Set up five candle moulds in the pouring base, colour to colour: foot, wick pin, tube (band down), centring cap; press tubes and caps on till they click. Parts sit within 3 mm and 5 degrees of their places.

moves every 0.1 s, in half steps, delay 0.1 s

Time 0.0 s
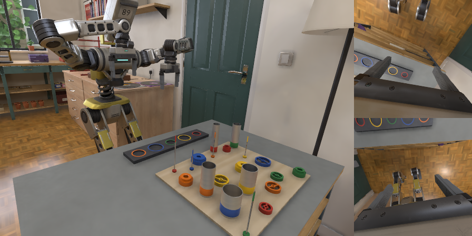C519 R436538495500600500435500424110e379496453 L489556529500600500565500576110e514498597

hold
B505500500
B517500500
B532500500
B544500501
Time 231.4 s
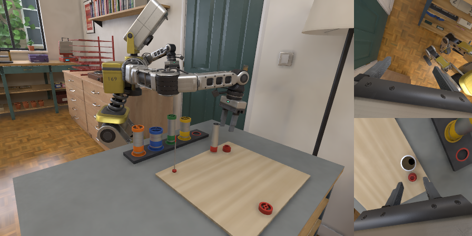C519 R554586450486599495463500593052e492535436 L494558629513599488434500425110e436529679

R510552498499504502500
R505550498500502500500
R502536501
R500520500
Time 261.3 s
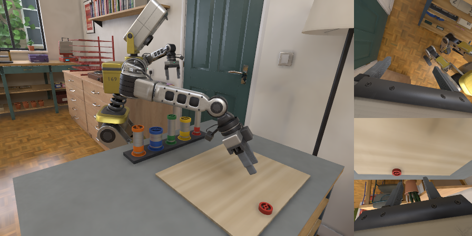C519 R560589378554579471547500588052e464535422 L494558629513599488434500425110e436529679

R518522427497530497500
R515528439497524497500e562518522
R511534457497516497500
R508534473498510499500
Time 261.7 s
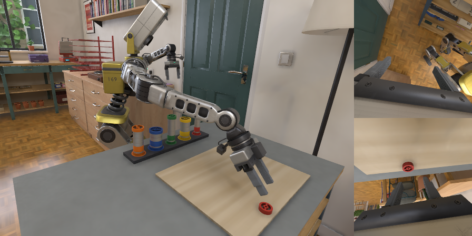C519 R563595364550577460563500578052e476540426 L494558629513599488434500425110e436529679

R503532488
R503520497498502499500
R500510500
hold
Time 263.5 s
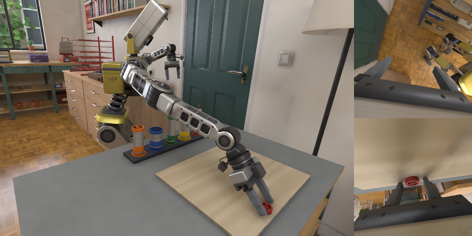C519 R563607363549576458565500576051e482546431 L494558629513599488434500425110e436529679

R500500500500500500460
R498500499500500500490
R498500499500500500490
R500500500500500500490
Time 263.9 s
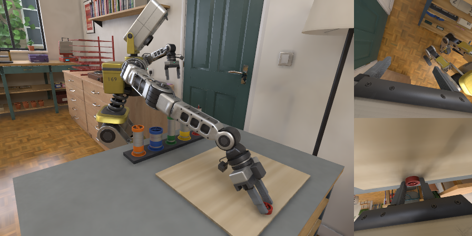C519 R563607363549576458565500576035e482546430 L494558629513599488434500425110e436529679

hold
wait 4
R500490500
R499478502
R498464508500496500500
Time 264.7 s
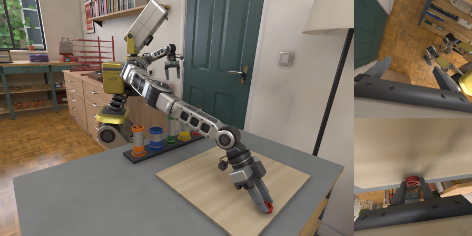C519 R563605363549576458565500576035e481545429 L494558629513599488434500425110e436529679

R497454516500492500500
R493454530502484501500
R490462546502478501500
R488468560500472500500
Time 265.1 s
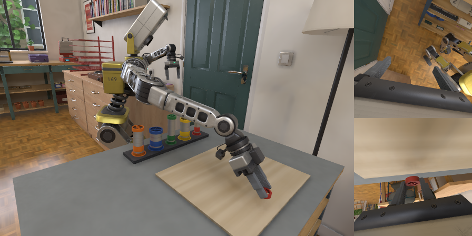C519 R562595370553577464556501583035e471539424 L494558629513599488434500425110e436529679

R484470572501468498500
R484472578501464498500
R484474583502462501500
R482474582502462501500
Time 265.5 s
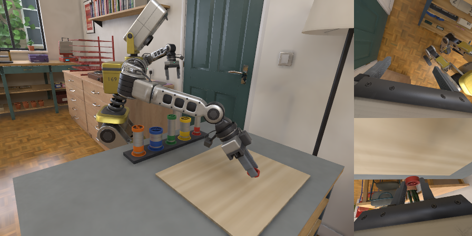C519 R558589386561576479533500595035e457533420 L494558629513599488434500425110e436529679

R482474582500460500500
R482472582500460500500
R481472584502462501500
R481474584502462501500
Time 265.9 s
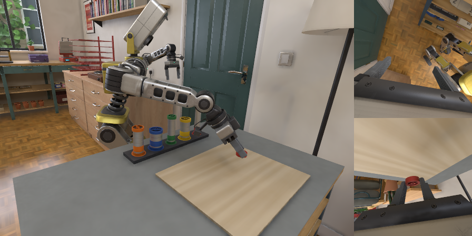C519 R553583405564577497504501600035e448530420 L494558629513599488434500425110e436529679

R480474581500462500500
R480472581500462500500
R480472581502462501500e480502500
R480472581502462501500e487506500
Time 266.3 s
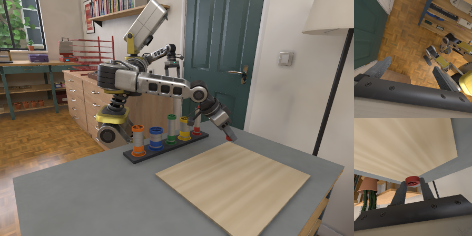C519 R549577423562577516475501597035e443528420 L494558629513599488434500425110e436529679

R478474582502462501500
R478474582500462500500
R478472580500462500500
R477472579500462500500
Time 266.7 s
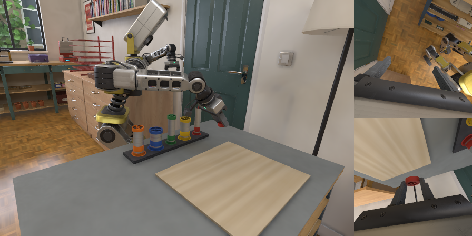C519 R544570441555577533448501586035e441529420 L494558629513599488434500425110e436529679

R477472579502462501500
R477472579502462501500
R476474581500462500500
R476472581500464500500
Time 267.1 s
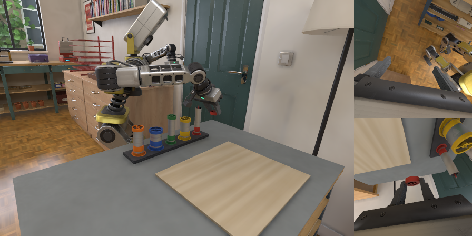C519 R538564459543577547426501567035e444529420 L494558629513599488434500425110e436529679

R476472577502464501500
R476476575502464501500
R479480570500466500500
R482488558500472500500
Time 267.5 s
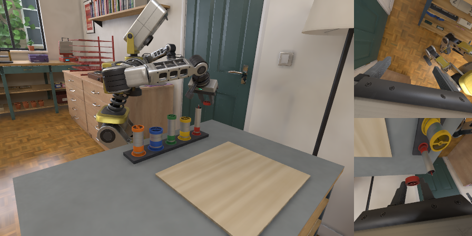C519 R533559475529577557410500545035e450530420 L494558629513599488434500425110e436529679

R486498544500480500500
R490506526500488500500
R497510512502494501500
R498508504
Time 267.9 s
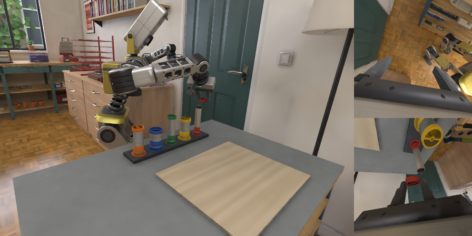C519 R531560482522577560406500535035e454531420 L494558629513599488434500425110e436529679

R500504500500500500500
hold
hold
hold
R499500506
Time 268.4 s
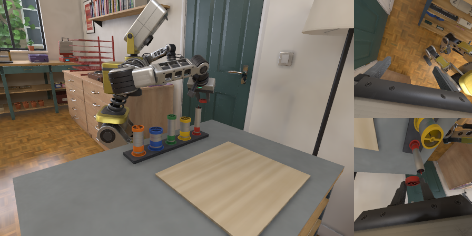C519 R531560482522577560406500535035e453531420 L494558629513599488434500425110e436529679

R496502514
R493504525
R490506535
R491510540
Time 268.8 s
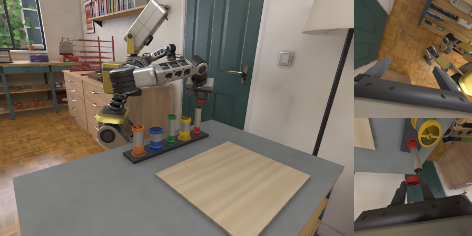C519 R529561487522577560406500535035e455531420 L494558629513599488434500425110e436529679

R490514537
R492520527
R496526518
R498530508
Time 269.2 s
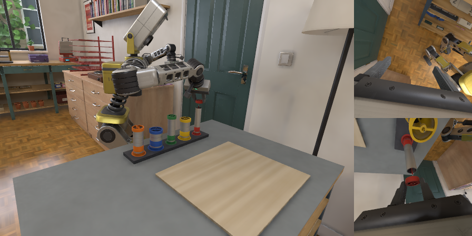C519 R528565494522577560406500535035e456532420 L494558629513599488434500425110e436529679

R499528502
R500522500
R500518500
R501516498
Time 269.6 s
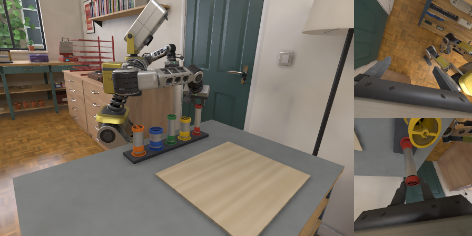C519 R527571494522577560406500535035e456532420 L494558629513599488434500425110e436529679

R499516497
R500520500
R498524499
R498526499
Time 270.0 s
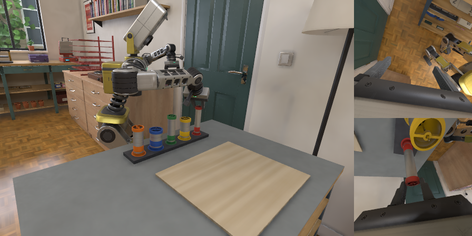C519 R528572494523575561406501535035e455531420 L494558629513598488434500425110e436529679

hold
hold
hold
R499514497
R499504497497500503517
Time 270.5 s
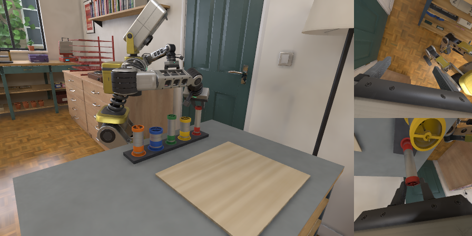C519 R528572494523575561406501535035e455532420 L494558629513599488434500425110e436529679

R498502499497500503500
hold
hold
R500498500
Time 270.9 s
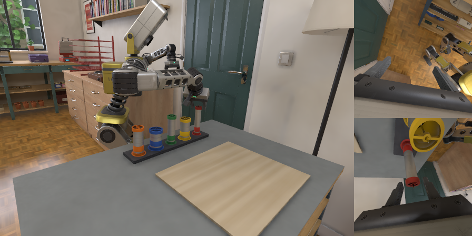C519 R527573494522577560406500535052e455532420 L494558629513599488434500425110e436529679

R500490500
R500478500
R500460500
R502448496
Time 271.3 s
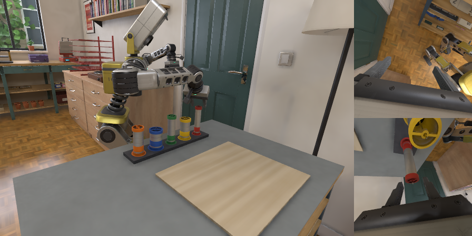C519 R527568494522577560406500535052e456531420 L494558629513599488434500425110e436529679

R505448489
R506456477
R512464459
R519472440
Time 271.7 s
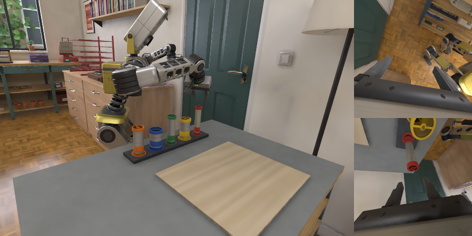C519 R529557488522577560406500535052e456531420 L494558629513599488434500425110e436529679

R523476421
R525480408
R525486408
R523492421
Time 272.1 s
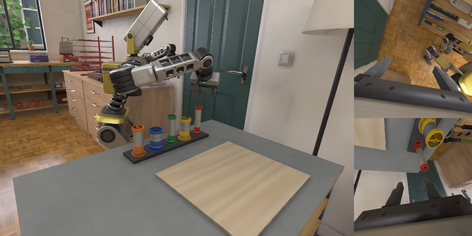C519 R534553469522576561406500535052e455531420 L494558629513599488434500425110e436529679

R518504442
R510512463500500500540
R506504483500500500540
R503488495498500499540
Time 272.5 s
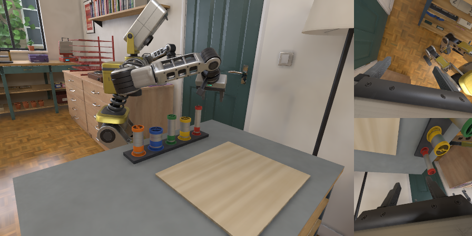C519 R537554460522576561406500534092e456531420 L494558629513599488434500425110e436529679

R500470500498500499518
R500458500
R500464500
R500478500
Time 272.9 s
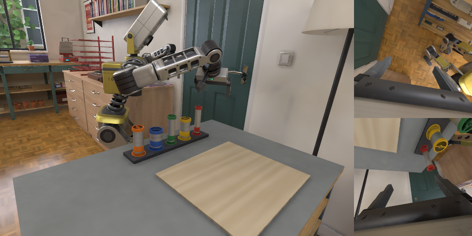C519 R537546460522577560406500534110e458531421 L494558629513599488434500425110e436529679

R502490501
hold
R500500500
hold
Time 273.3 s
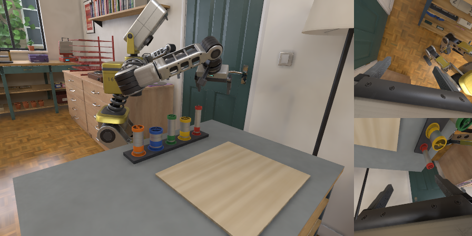C519 R537545460522577560406500534110e459531421 L494558629513599488434500425110e436529679

hold
hold
hold
hold
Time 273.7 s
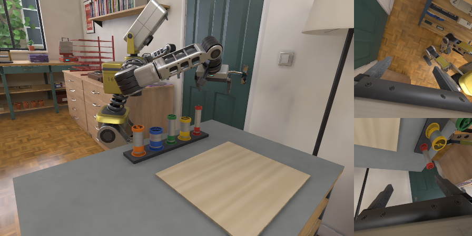C519 R537545460522577560406500534110e459531421 L494558629513599488434500425110e436529679

hold
hold
hold
hold
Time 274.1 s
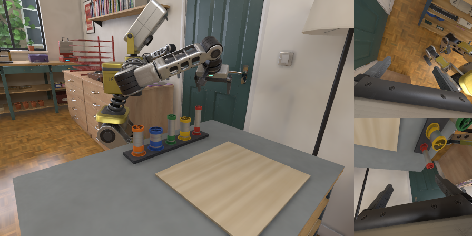C519 R537545460522577560406500534110e459531421 L494558629513599488434500425110e436529679

done
